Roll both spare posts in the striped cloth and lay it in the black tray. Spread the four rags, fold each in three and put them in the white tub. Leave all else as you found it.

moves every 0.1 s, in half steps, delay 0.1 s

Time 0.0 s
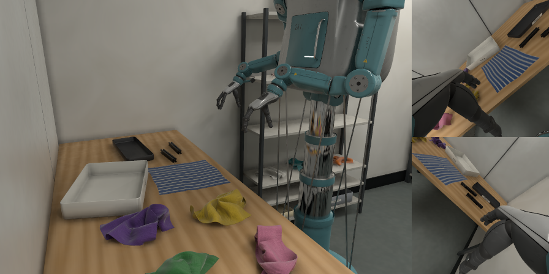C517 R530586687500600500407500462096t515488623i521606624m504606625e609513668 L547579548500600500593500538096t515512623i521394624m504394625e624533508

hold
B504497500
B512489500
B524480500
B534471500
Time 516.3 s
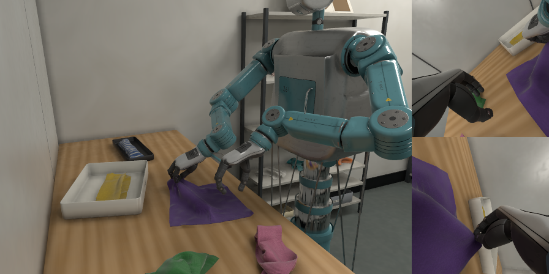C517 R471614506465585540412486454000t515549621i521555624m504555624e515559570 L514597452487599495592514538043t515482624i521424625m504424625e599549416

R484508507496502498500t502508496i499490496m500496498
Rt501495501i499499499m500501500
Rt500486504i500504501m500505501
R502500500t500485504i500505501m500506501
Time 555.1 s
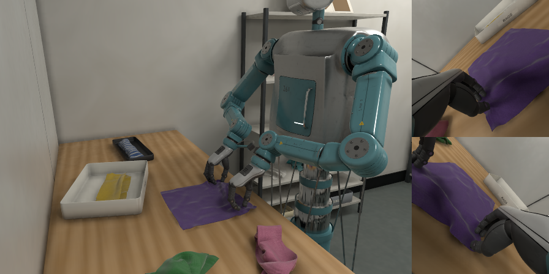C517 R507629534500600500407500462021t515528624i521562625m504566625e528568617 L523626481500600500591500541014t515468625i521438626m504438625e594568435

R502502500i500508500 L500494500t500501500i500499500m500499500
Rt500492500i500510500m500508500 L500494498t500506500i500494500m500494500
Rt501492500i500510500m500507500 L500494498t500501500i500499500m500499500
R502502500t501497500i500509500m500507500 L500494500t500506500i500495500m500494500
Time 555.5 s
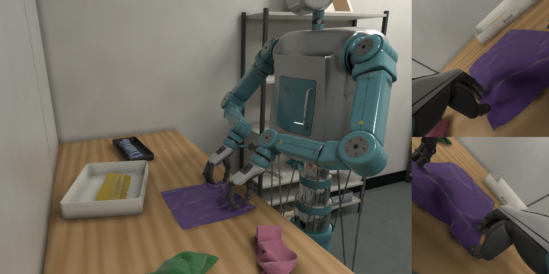C517 R508629534500600500407500462041t515518624i521572625m504575625e528569617 L523624481500600500591500541022t515471624i521435626m504435625e593568435

R502500502t500502500i500505500 L500494500t500501500i500499500m500499500
R500488500t500506501i500497501m500497501 L498490496t500506500i500494500m500494500
R496472498t500506501m500496501e486490501 L495482490t500501500i500499500m500500499
R490456497e480486499 L493476486500502500500t500506500i500495500m500495500
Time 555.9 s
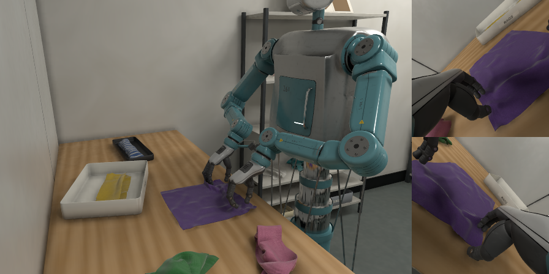C517 R508628535500600500407500462048t515517624i521579625m504580625e528568617 L523623481500600500591500541029t515475624i521431625m504431626e593567434

R488452497t500504500i500495500m500495500e480484499 L493472484t500501500i500499500m500499500
R484454495i500495500m500494500 L491472482500504500500t500505500i500495500m500495500
R482460493t500503499i500496499m500499499 L489472479
R474464491t499500500m500499500 L487472477500504500500
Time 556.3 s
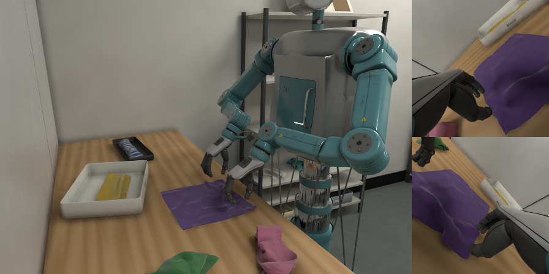C517 R506619534500600500407500462037t516522625i521573626m504574625e525565617 L522617477500600500592500539037t515479624i521427626m504427625e593564431

R468466492t499500500i500498500m500499500 L485474475
R461468490t500507499i500494500m500496500 L483476473
R455472490t500503500i500498500m500497500 L483476473
R449474489t500504500i500495500m500495500 L480478471
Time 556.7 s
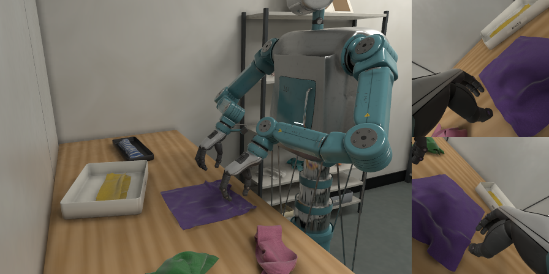C517 R499612532500600500407500462032t515523624i521569625m504572625e521563616 L519612472500600500593500537043t514482624i521424626m504424625e592561428

R445476487t500502500i500496500m500495500 L480478469
R441478487t500503500m500495500 L480482469
R437482487t500504500i500496500m500495500e475480483 L478484469
R435488487i500497500m500495500e475480483 L476486469
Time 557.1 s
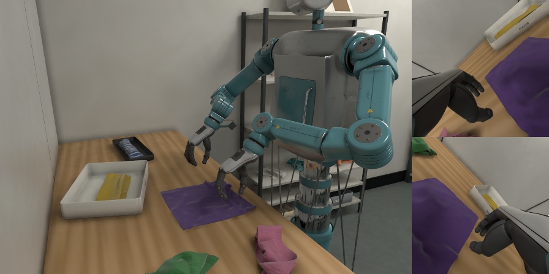C517 R488607530500600500407500462022t515528624i521564625m504566625e516560613 L515607466500600500593500537043t514482624i521424626m504424625e592557425

R437490487t500503500i500497500m500495500 L478488471
R441492487t500504500 L481490473e493482490
R445496489t500502500i501500500m500499500 L483492475
R462498492t500505499i500496499m500498499 L487494483
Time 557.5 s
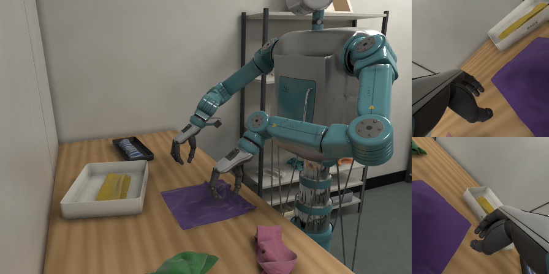C517 R476605527500600500407500462015t515531624i521561625m504561625e512556609 L511605461500600500593500537043t514482624i521424626m504424625e590554423

Rt500502500i500499500m500499500
R496500500t500503499i500497499
Rt500498501i500501501
Rt500499500
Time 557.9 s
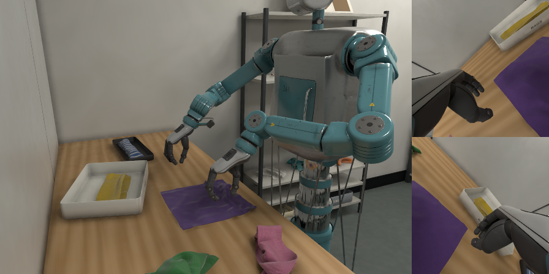C517 R470604526500600500407500462009t516535624i521558625m504559625e511555607 L508604458500600500593500537043t514482624i521424626m504424625e590553422

hold
hold
R502500500
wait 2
R504508498t500499501i500502500m500502500 L492508506
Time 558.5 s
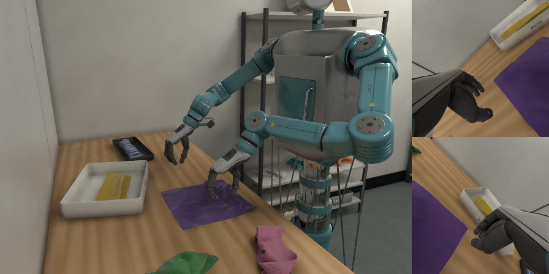C517 R470604526500600500407500462010t516534624i521559626m504559625e511555607 L509604458500600500593500537043t514482624i521424626m504424625e590553422

R508516494t500497501i500503500m500503500 L485516513
R510520493t500497500i500504499m500504500 L481522519
R512522493i500502500m500502500 L481522517
R512526493t500496500i500504500m500504500 L479524519
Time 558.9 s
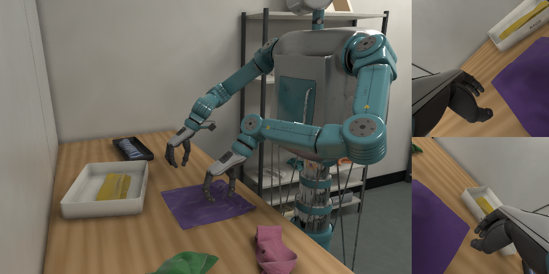C517 R472607525500600500407500462016t515532624i521562625m504562625e512557606 L505607461500600500593500537043t514482624i521424626m504424625e588555425

R512526491t500497500i500502500m500502500 L479526519
R510526493t500495500i500505500m500505500 L479528519
R510528493t500498500i500502500m500502500 L481528517
R510530493t500494500i500506500m500506500 L483528515
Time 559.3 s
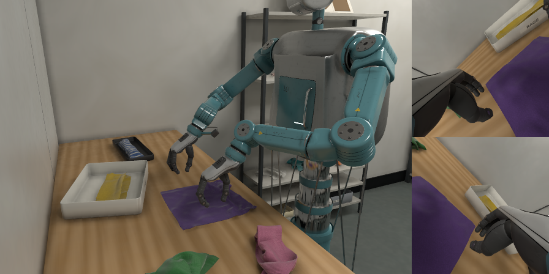C517 R474613523500600500407500462024t515528624i521566625m504566625e513559605 L501613465500600500593500537043t514482624i521424626m504424625e584558429

R508528494t500498500i500502500m500502500 L485528515
R508528496t500493500i500506500m500506500 L487528513
R506528498t500498500i500502500m500502500 L490528509
R504528498t500493500i500506500m500506500 L494528506
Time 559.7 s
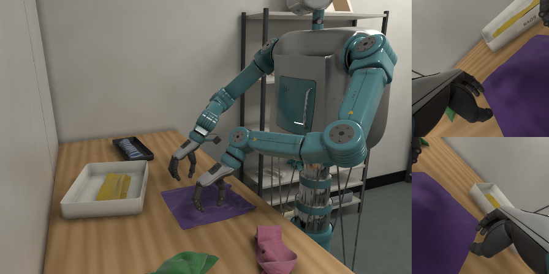C517 R475619522500600500407500462033t515523624i521571626m504571625e515562603 L498619467500600500593500538043t514482624i521424626m504424625e581560434

R502526498 L496528504
R500526500i500504500m500504500e502504496 L498526502e496504506
R500524500e500502496 L500524500
R500522500 L498520500
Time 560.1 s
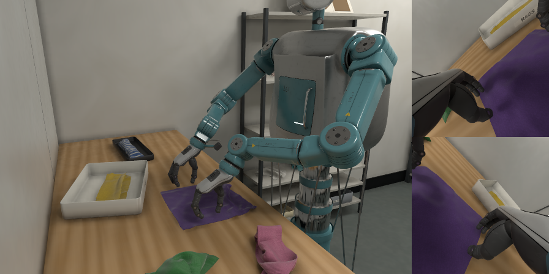C517 R476624522500600500407500462043t515518624i521576626m504576625e517563602 L497625468500600500593500537043t514482624i521424626m504424625e580562436

R500520500 L500520500
R500518500 L500518500
R500516500t500501500i500499500 L500516500t501499500i500501500
Rt500505500i500497500m500498500 Li500502500m500501500
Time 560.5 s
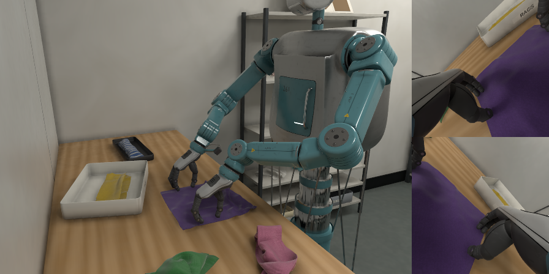C517 R476628522500600500407500462044t515517624i521576626m504576625e517564601 L497629468500600500593500537043t514482624i521424626m504424625e580563438

R502504502t500503500 L504506500t501497500i500503500m500502500
Rt501505500i500497500 L504506502t501496500m500501500
R502506502t501513498i500491498m500495499 Lt501488498i500508498m500503499
R504506502t502522495i499486497m500492498 L504504502t502479495i499513497m500506499
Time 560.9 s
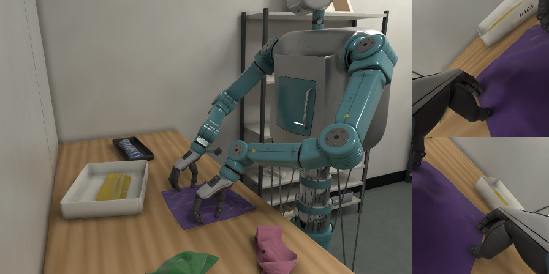C517 R476629522500600500407500462039t515520624i521573626m504574625e518565601 L497629468499600500593501537038t515479624i521426625m504426625e581564438

R504504504t502525493i499484496m500491498 L506504500t502475493i499516496m500508498
Rt502519494i499488497m500492498 L504504500t502481494i500513497m500508499
R502502502t501509497i500492498m500494499 L504502502t501489497i500509498m500507499
R504500502t500502500i500496500m500496500 Lm500505500
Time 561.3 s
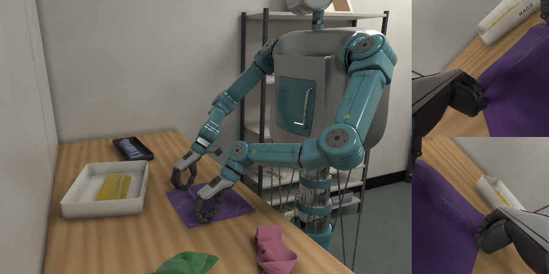C517 R477629522500600500407500462003t517544619i520558622m504564623e518565602 L498629468500600500593500537003t517456618i521442622m504434623e581564438

Rt500501501 L504500502t500497500i500505499
R502502502m500498501 Li500505499m500503500
R502502500m500498501 L502502500t499498500i500505499
R504502502t500501501i500497500 L502502500t499499500i500505499m500502500
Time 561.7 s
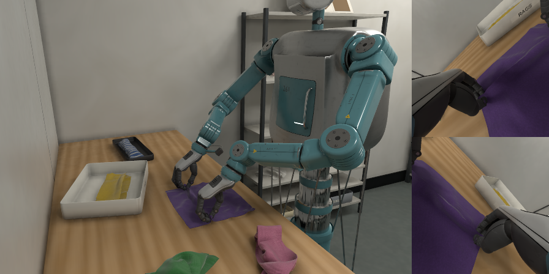C517 R477629523500600500407500462002t517543620i520557623m504562623e518565602 L499629469500600500593500537001t517456619i521442623m504438623e581564438

R504502502t500502500i500496500m500497500 L504502502t500496499i500506499m500503500
R504502502t500504499i500494499m500497499 Lt500494499i500507499
Rt500507498i500492498m500496499 L504502502t501491497i499509497m500504499
R504502502t500508497m500496499 Lt501488495i499511496m500505499
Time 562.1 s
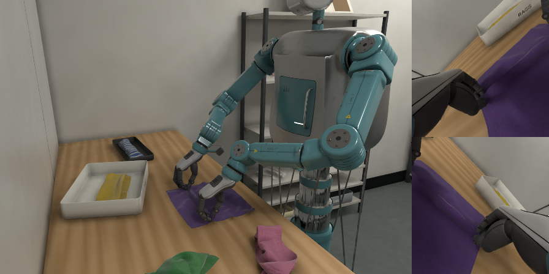C517 R478629523500600500407500462000t517542621i521557624m504559624e518565602 L499629469500600500593500538000t517456621i521443624m504441623e582564437

Rt501511496i500491497m500496499 L502502502t501487495i499512496
R504500502t501515494i499488495m500494498 L504500500t501486494i499513495m501504499
Rt501516493i499487495 L504500500t501485494i499514495m501504499
R502498500t501517493m501494498 L502498502t501484493m501505498
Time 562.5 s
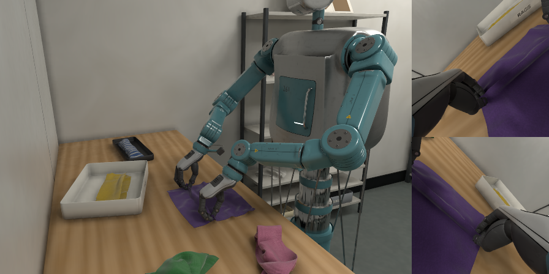C517 R479629523500600500407500462000t517543622i520556624m504558624e519565603 L500629469500600500593500537000t516456621i520443624m504443623e582564437

R502496502i500486494m501493497 L502496502i500515494m500505498
hold
Rt501518492i500485494 Lm500505498
Rt501518492
hold
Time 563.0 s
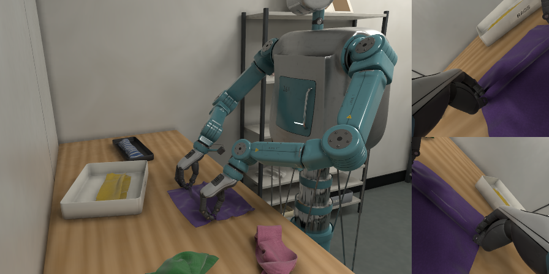C517 R479628523500600500407500462000t517543622i522556625m504558624e519565603 L500628469500600500593500537000t517456621i521443625m504445623e582564437

Rm500492497 Lt501483493
hold
R502494500 L502494500i499516494
R504482502 L504484502t501483492m500505498
R508474504500500502500t500519492 L508474504
R512472505 L512472505498500502500i499517493
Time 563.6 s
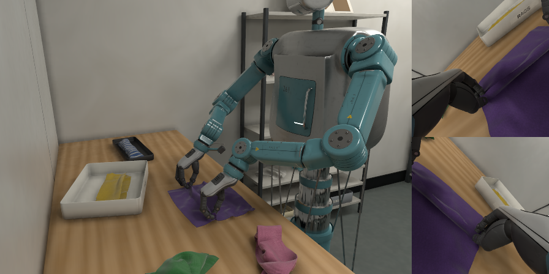C517 R479627523500600500407500462000t518543622i523556625m504556624e518565604 L501627469500600500593500538000t517456622i521443625m504445623e583564436

R516474505500500502500i497485493m501493497 L514472505t501482492
R516474507498500502500i497484493 L516474507498500502500
R518476509498500502500 L518476509500500504500
R520478509498500502500 L522478509500500504500e511494487
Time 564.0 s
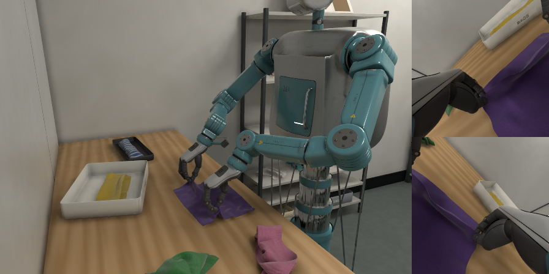C517 R482621525498600499407498462000t517544622i521556625m504553623e519564607 L504621470499600499593502537000t517456622i521443625m504446623e584563434

R524480509500500504500 L525480511498500502500
R527482511500500504500 L527482511498500502500
R529486513498500504500e503498518 L529484513498500504500
R529486513498500504500 L529486513498500504500
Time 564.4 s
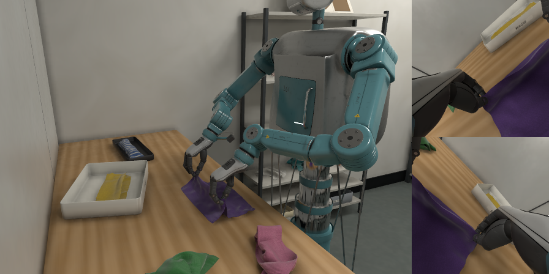C517 R487616527496600498408495462000t517544622i520556625m504553623e520564610 L508617473496600498593504537000t517455622i521443625m504446623e587563432

R529488513498500504500 L531490512498500504500
R531492512498500504500 L531492512498500504500
R533496512498500504500 L531496512498500504500
R531498512498500504500 L531500512498500504500
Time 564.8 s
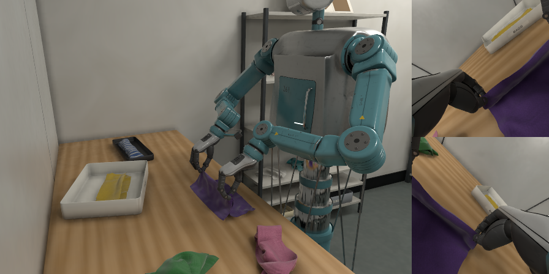C517 R493614529492600497408492462000t517544622i520556625m504553623e521564614 L515614475492600497592508537000t517455622i521443625m504446623e591564431

R531504512498500504500 L531502512498500504500
R531506512498500504500 L531504512498500504500
R531508512 L529508513498500504500e514504501
R527510511498500504500 L529512513498500504500
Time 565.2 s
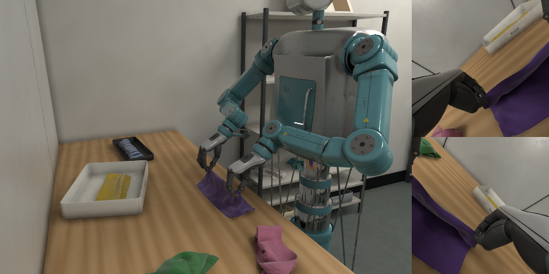C517 R499614531490599495408489462000t517544622i520556625m504553623e525566617 L520614477490599496592511537000t517455622i521443625m504446623e595566431

R525514511 L527514511
R525516511500500504500 L527516511498500502500
R522518509500500504500 L522518509498500504500
R522520509498500504500 L520520509
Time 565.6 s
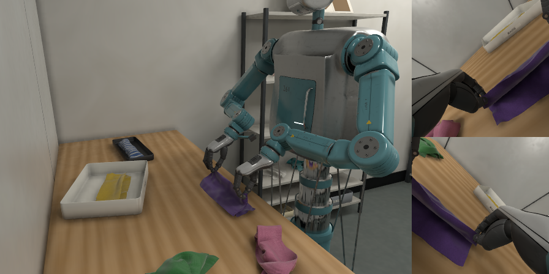C517 R505617534487599495408486463000t517544622i520556625m504553623e528567619 L527617480487599495592514537000t517455622i521443625m504446623e599567432

R520522507e510504507 L518522507498500502500m500504498
R516524507498500502500e508504506 L516524507
R512526505 L512526505498500502500
R510528505 L510528503
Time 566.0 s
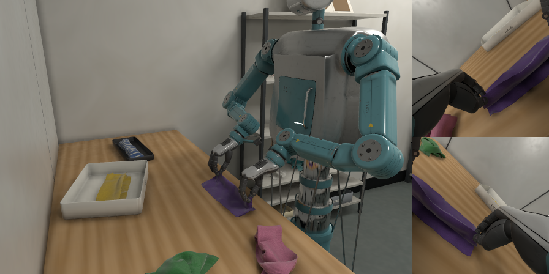C517 R509621535485599494409483463000t517544622i520556625m504553623e531568621 L530621481485599494591516537000t517455622i521443625m504446623e602569433

R506520502 L508522504
R504512502 L504510502
hold
R500500500 L500500500
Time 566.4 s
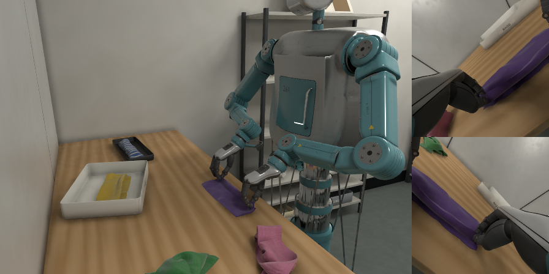C517 R510625536484599493409483463000t517544622i520556625m504553623e533570621 L532625482484599493591517537000t517455622i521443625m504446623e603570434

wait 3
R498500500500500502500
hold
R498500500
hold
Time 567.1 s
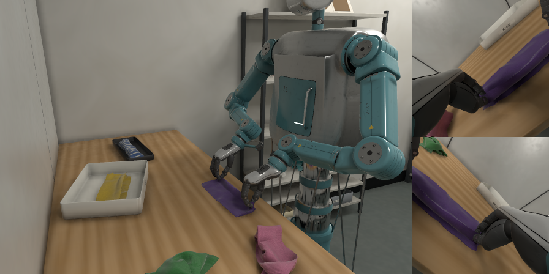C517 R510625536484598493409482463000t517544622i520556625m504553623e533570621 L532625482484599493591517537000t517455622i521443625m504446623e603570434

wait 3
R500500498500500498500t501516493i500485494 L498502500502500498500t501484493i499516494m501504499
R498502498502500494500t500506497i500492497m501500500 L496502498502500496500t500494498i499509497m500500501
R496502498502500494500t499495501i500499500m500504502 L496502498502500496500t499505501i500501499m500496502
R496502498502500494500t498491502i500503500m500506502 L496502498502500496500t498510502i500498500m500494502
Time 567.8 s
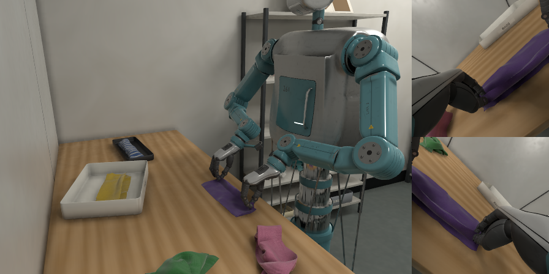C517 R510626536486599494408485463000t517543622i521556625m504553623e532570621 L532626482486599494592515537000t517456622i521443625m504446624e603570434

R496502498502500494500t498488502i500505500m500509502 L496502498504500494500t498513502i500496500m500492502
R496502498504500494500t499491502 L496502498504500494500t499509502i500496501m500496501
R496504498504500496500t500494500i500505500m500505500 L496504498502500494500t500506500i500495500m500495500
R496502498502500496500t500497500 L496504498502500496500i500497500
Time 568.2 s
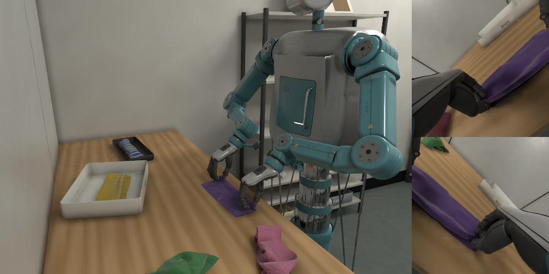C517 R509626535490599496408489462014t515532625i521561625m504562625e531569620 L531626482490599496592511537014t515468625i521439626m504439626e602570434

R498502500 Lm500498500
hold
L500500500500500498500
Le494496496
